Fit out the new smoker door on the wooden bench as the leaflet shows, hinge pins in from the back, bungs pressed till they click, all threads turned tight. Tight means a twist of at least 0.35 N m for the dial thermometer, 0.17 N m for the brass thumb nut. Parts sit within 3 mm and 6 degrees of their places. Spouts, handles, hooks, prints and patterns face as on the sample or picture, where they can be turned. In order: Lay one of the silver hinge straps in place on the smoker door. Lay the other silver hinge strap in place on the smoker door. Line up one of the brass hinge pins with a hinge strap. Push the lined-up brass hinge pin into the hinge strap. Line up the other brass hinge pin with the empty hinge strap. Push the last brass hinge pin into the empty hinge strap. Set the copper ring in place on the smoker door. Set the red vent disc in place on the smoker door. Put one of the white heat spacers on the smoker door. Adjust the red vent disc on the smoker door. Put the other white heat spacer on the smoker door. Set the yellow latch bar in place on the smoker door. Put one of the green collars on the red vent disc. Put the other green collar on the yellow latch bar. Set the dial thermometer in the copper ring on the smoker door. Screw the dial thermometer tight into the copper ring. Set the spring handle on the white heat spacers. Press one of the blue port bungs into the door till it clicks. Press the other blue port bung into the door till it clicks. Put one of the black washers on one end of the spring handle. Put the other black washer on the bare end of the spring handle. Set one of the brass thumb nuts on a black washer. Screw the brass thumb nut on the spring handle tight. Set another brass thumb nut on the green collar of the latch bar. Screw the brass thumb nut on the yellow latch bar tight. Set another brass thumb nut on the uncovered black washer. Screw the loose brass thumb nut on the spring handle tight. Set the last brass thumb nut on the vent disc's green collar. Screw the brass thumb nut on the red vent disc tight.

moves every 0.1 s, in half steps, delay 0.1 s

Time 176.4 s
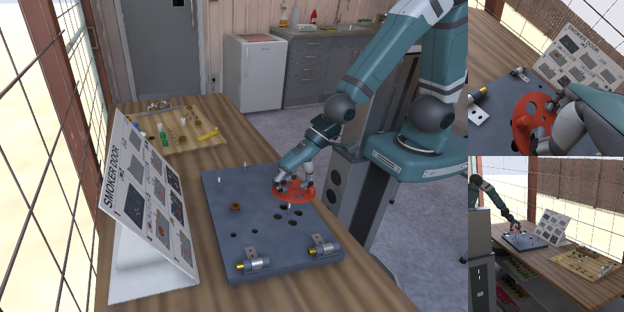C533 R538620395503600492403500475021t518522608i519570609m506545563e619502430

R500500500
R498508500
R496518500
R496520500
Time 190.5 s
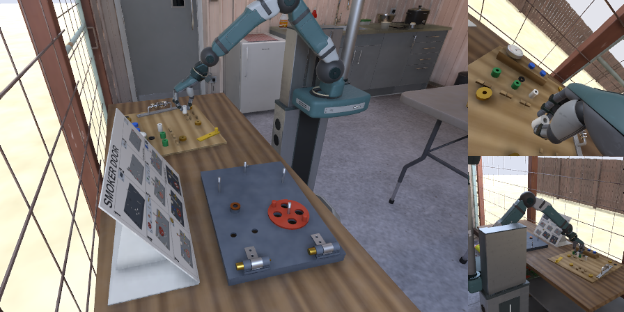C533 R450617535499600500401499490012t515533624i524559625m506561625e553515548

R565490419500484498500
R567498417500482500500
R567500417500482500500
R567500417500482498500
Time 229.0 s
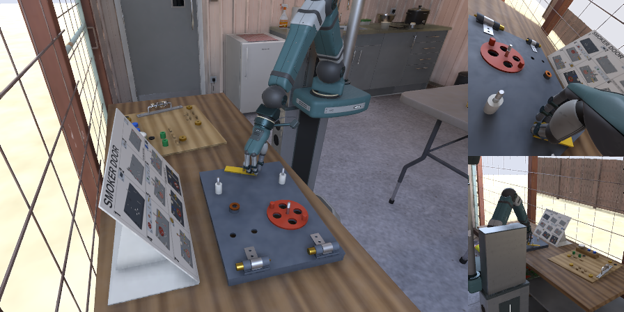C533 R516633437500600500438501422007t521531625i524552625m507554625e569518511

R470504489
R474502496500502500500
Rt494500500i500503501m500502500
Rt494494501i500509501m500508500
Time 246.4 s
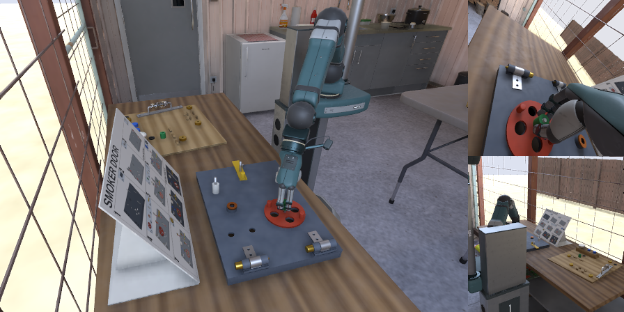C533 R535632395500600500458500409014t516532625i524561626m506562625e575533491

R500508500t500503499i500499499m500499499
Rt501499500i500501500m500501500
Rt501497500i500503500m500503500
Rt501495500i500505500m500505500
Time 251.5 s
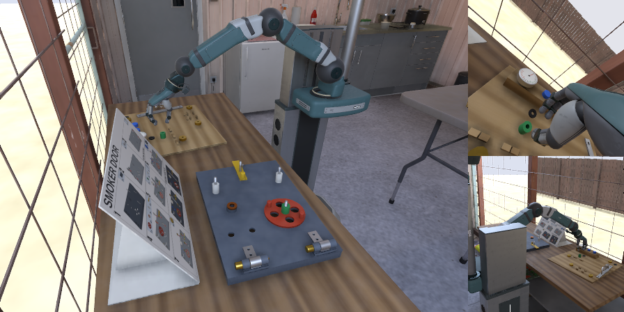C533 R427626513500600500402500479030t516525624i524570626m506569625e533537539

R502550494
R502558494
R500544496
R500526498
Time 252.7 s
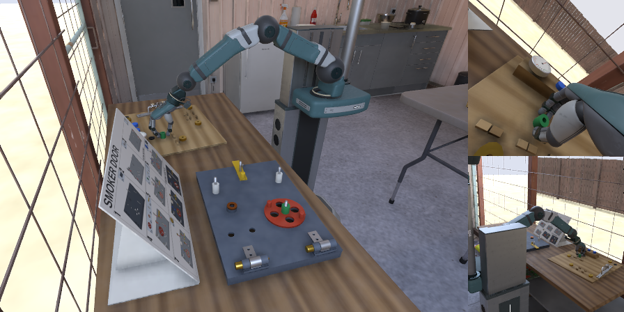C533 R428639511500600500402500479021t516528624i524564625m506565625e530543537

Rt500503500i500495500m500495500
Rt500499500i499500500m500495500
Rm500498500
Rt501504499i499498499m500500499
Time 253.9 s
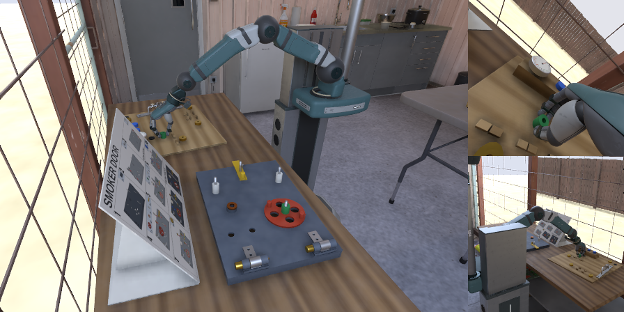C533 R428639511500600500402500479015t515530624i524561625m506560625e530543537

R498476500t501508498m500497499
R504450496500498500500
R512426490
R526416478500496500500t501509498i499495499
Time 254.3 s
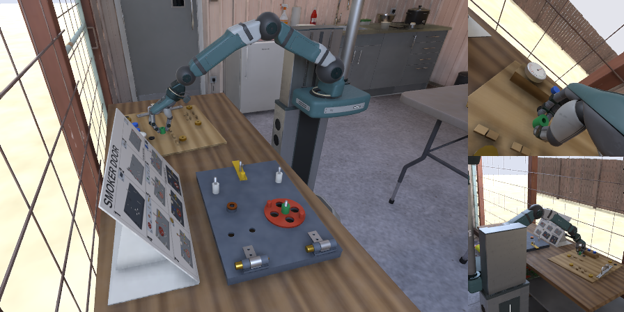C533 R428629510500600500402500478015t515530624i524561625m507560625e533538538

R543420465500492500500t502510498i499494499m500496499
R561448447500488500500
R573476435500486500500
R579494431500486498500
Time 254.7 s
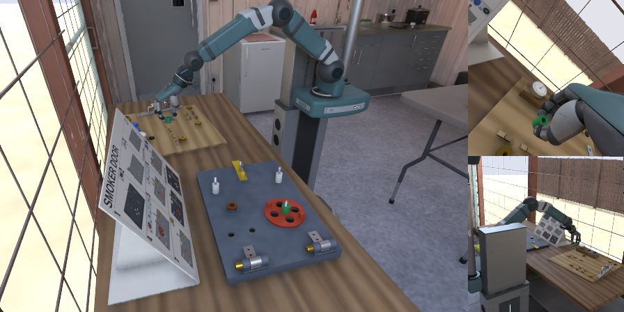C533 R439618501499600500404499472015t515531624i524561626m507560625e541528536

R581498429500484498500
R583498427500484500500
R583500427500484500500
R583500427500482498500
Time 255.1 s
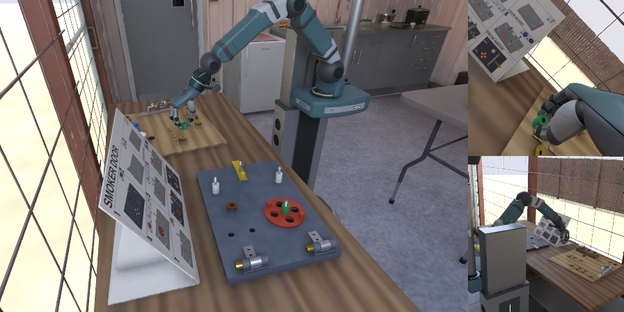C533 R459617485499600500409499459015t515531624i524561626m507560625e553519531

R583500427500482498500
R583500427500482500500
R583498427500482500500
R583500427500480498500
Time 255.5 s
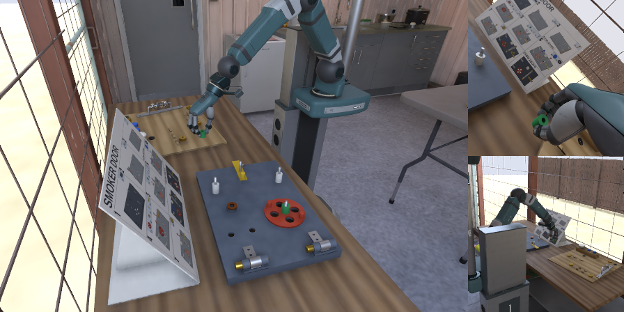C533 R477617469499600500416499446015t515531624i524561626m507560625e561515527

R583502425500480498500
R583506425500480500500
R583510427500480500500
R577512433500482498500
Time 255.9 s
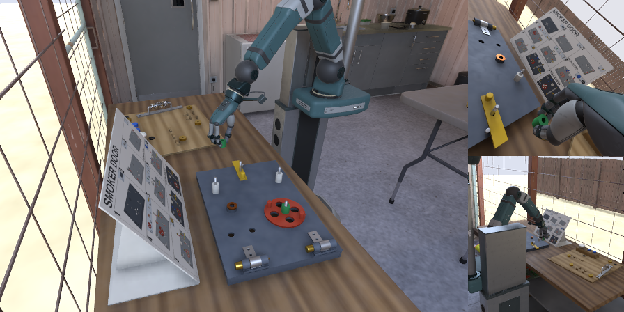C533 R494619454500600500425500434015t515531624i524561626m507560625e567513522

R567512441500484498500
R549510457500488500500
R532506473498492500500
R518502486
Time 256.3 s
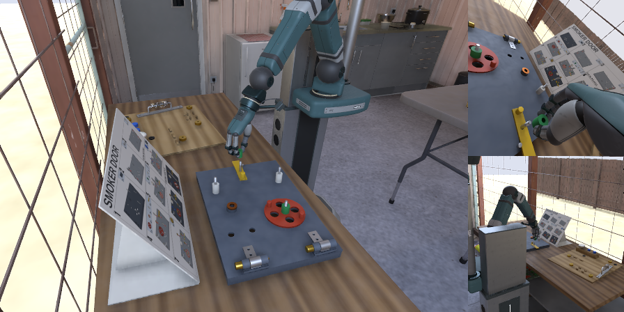C533 R505621445500600500431500427015t515531624i524561626m507560625e569513519

hold
hold
hold
R498510498
R498520498
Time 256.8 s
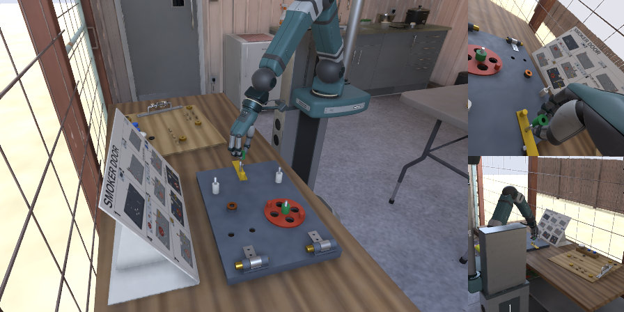C533 R506621444500600500432500427015t515531624i524561626m507560625e570514518

R498520498
R500516500
hold
hold
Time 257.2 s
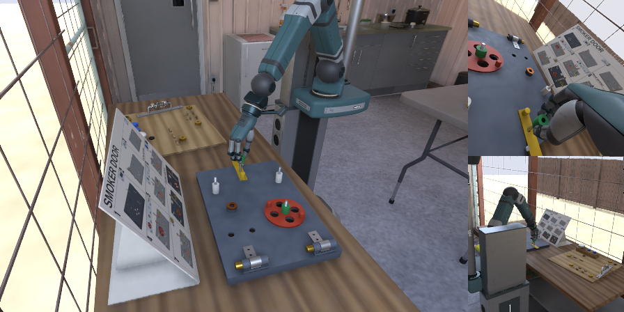C533 R506625444500600500432500427015t515531624i524561626m507560625e568515516

R500500500t500509497i499493497m499497499
hold
R500502500
R500510502
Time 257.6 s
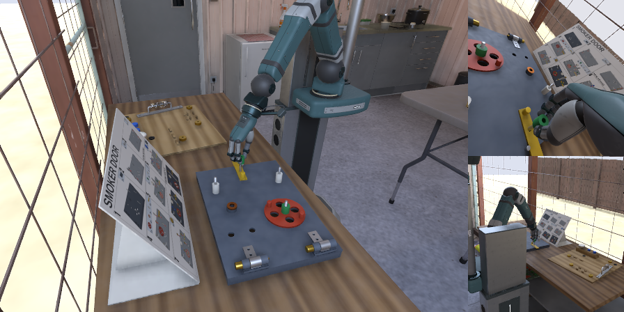C533 R506625444500600500432500427015t514531624i524561625m506560625e568515516

R502520502
R502528500
R500532500
R500526502
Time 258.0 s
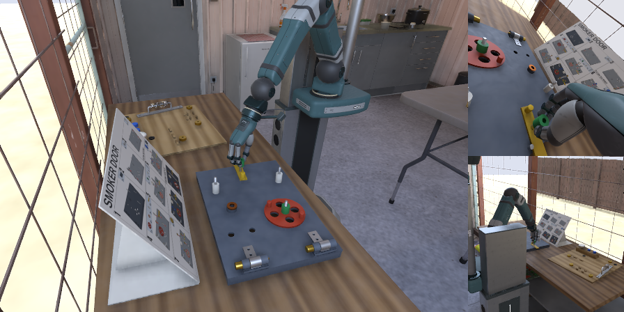C533 R506629444500600500432500427015t514531624i524561625m506560625e567517515

R500516502500500500500t502507499i499495499m500498499
R502508500t501502500i500498500m500499500
R502502500t500499500i500501500m500501500
Rt500497500i500503500m500503500
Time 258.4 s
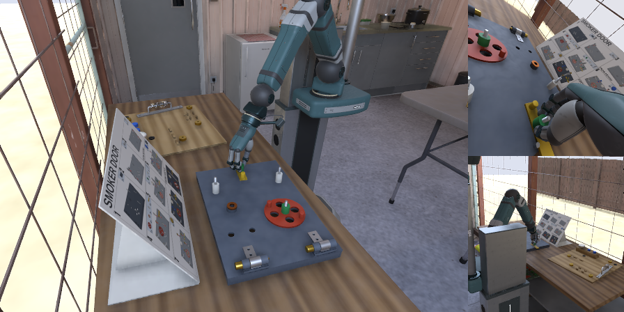C533 R506634444500600500432500427016t514530624i524562626m506561626e565519513

Rt500495500i500505500m500505500
Rt500494500i500507500m500508500
Rt501497500i500505500
Rm500503500
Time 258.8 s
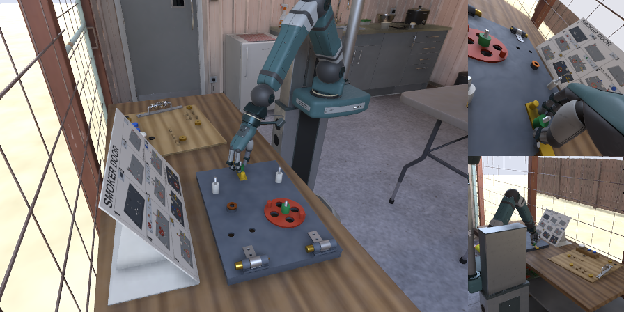C533 R506634444500600500432500427026t514526624i524567626m506566626e565519513

hold
hold
R500480500
R496458502t500505501i500494500m501494500
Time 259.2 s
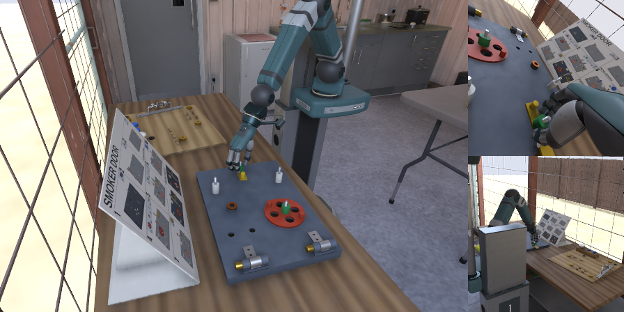C533 R506632444500600500432500427029t515525624i524569626m506569626e566518514

R486438516500504500500
R469430531500510500500t500505500i500494500m500494500
R447450553500514500500t500506500i500494500m500494500
R431480571500518500500t500506500i500494500m500494500
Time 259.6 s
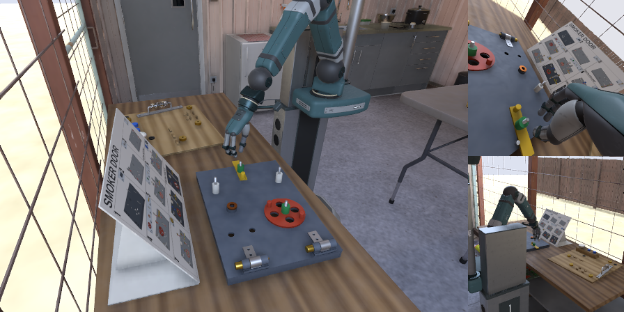C533 R499619451500600500427499432016t515531625i524562626m506562626e568513521

R423496579500522500500t500505500i500494500m500494500
R421500581500522500500t500506499i499493499m500494499
R423500583502520500500t500506499i499493499m500494499
R421500583502520500500t500505500i500494500m500494500
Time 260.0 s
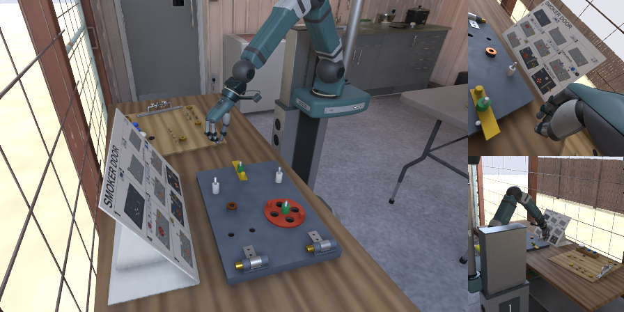C533 R483619468500600500417500444001t515538624i524554625m507554625e563513526

R421500583500520500500t500504500
R421500583500520500500t500504500m500498500
R421500583500520500500t500504499i499497499m500498499
R421500583500520502500t500506498i499497498m499497498
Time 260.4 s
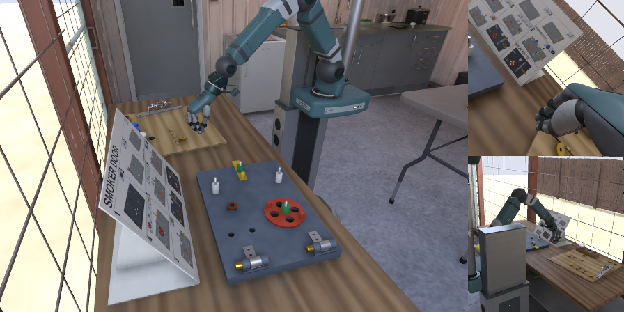C533 R468619483501600500410501456000t515541625i524551626m507551626e558515530

R423500583500518502500
R423500583500518500500t500503499i499499499m500498499
R423502583500518500500t501503499i499498500m500498499
R423504583500516502500
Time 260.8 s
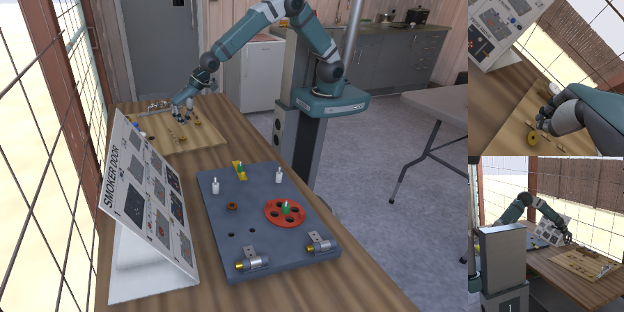C533 R450619500501600500405501470000t515542624i524551625m506550625e550520535

R423506583500516502500
R425510581500516500500
R429516575500514500500
R437518567500512502500
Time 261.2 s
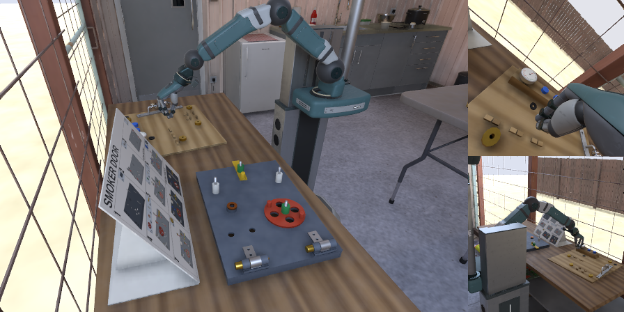C533 R432621519501600500401501483000t515541624i524550626m506550625e538530542

R455514549500508502500
R473508532
R490504516
R498500504500500500500
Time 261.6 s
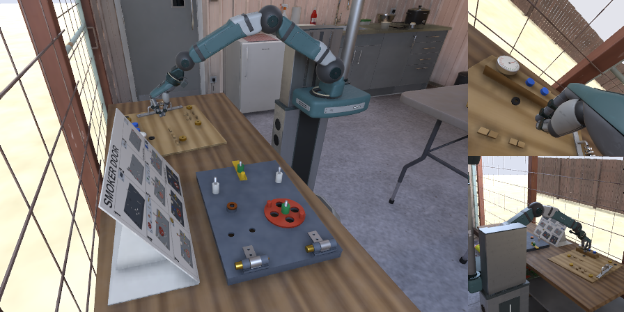C533 R425623527500600500401500487000t515541624i524550626m506550625e534535544

hold
R500500500
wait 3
R500504500
R500520500
R500540500
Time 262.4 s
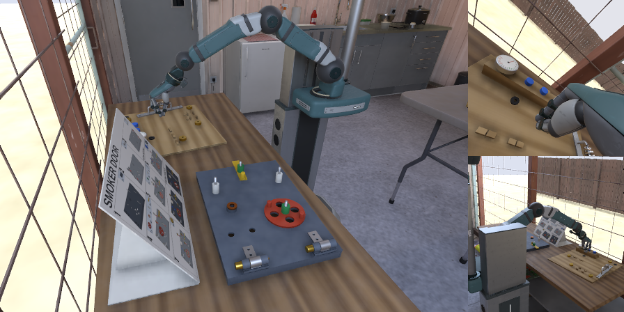C533 R425624527500600500401500487000t515541624i524550626m506550625e533536544

R500558500
R500566500
R500556500
R500538500
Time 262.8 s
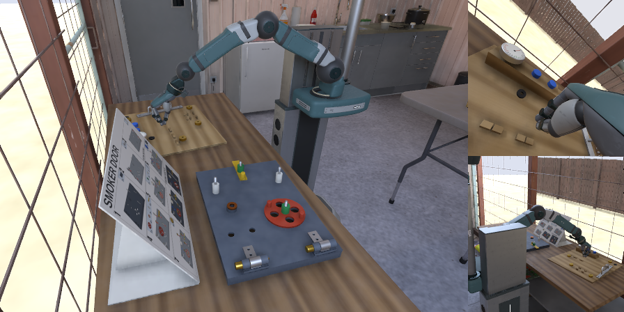C533 R425635527501600500401501487000t515541624i524550626m506550625e530541544

R500522500
R502516500
R506510502t501505499
R512510504500500500500t501509497i499496498m500496498
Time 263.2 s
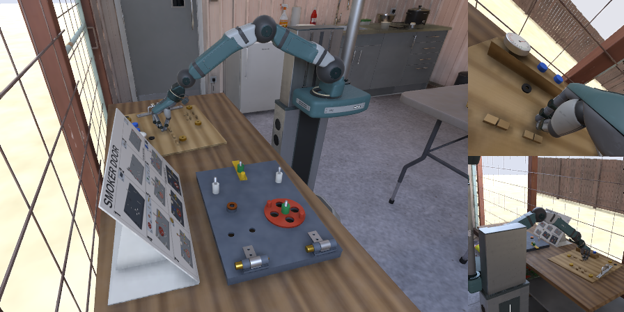C533 R425641527500600500401500487000t515542624i524550626m506550625e529543544

R518510506i499495498
R524510508
R530510511500502498500t501508497m499495498
R538510515
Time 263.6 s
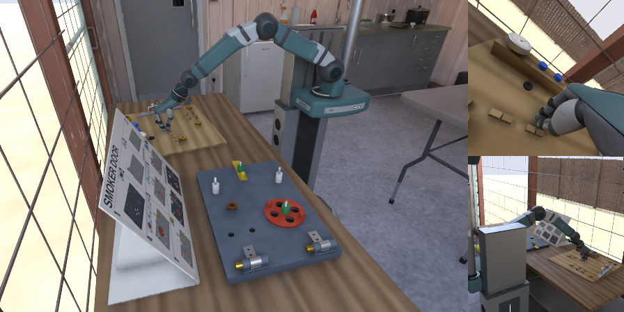C533 R428641528499600500401499487000t516545623i524551626m507551625e531540544

R546512517
R546512517t500506498
R546512517500502496500
R546512517
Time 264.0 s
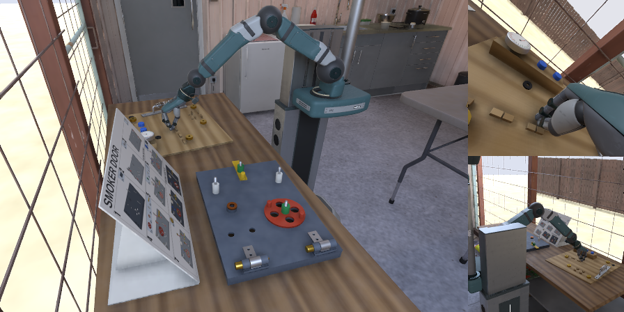C533 R436641530498600500401498488000t516546623i525552626m506551626e535533546

R546512517
R546512519
R546512519500502496500
R546512517
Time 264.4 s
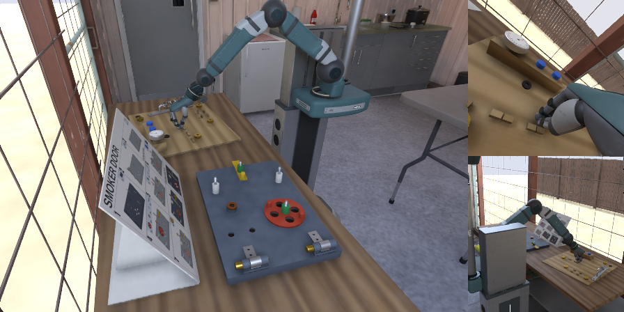C533 R443641533498600500401498489000t516546623i525552626m506551626e538530547

R540512515
R532512513t500504498
R522512508
R512512506500500496500
